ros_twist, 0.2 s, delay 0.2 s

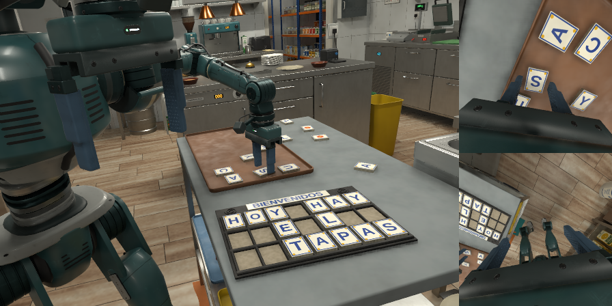R 412 -61 302, 0 0 -100, 0 -100 0, 110. L 246 460 29, -1 -1 -100, -91 42 1, 52. Base. Camera 698 -271 404, -57 74 -36, 81 58 -9

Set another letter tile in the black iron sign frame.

right_twist: {linear: {x: 0.000, y: 0.000, z: 0.000}, angular: {x: 0.00, y: 0.00, z: 0.00}}
right_gripper: {position: 0.110}
left_twist: {linear: {x: -0.001, y: -0.001, z: -0.008}, angular: {x: 0.00, y: 0.00, z: 0.00}}
left_gripper: {position: 0.052}
cmd_vel: {linear: {x: 0.000, y: 0.000}, angular: {z: 0.00}}
